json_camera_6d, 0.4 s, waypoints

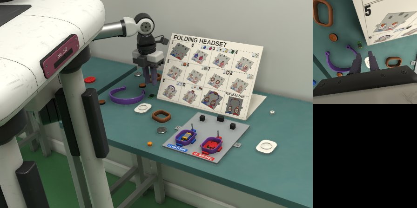R -20 -85 1638, 10 87 49, 80 22 -56, 21. Base. Camera 1546, -10 -86 -49
{"arm": {"position": [-0.020, -0.085, 1.638], "rotation": [0.591, -0.448, 0.671, 0.800, 0.217, -0.559], "gripper": 0.021}, "base": [0.000, 0.000, 0.000]}

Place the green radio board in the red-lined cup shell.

{"arm": {"position": [-0.020, -0.058, 1.678], "rotation": [0.593, -0.452, 0.666, 0.798, 0.220, -0.561], "gripper": 0.021}, "base": [0.000, 0.000, 0.000]}
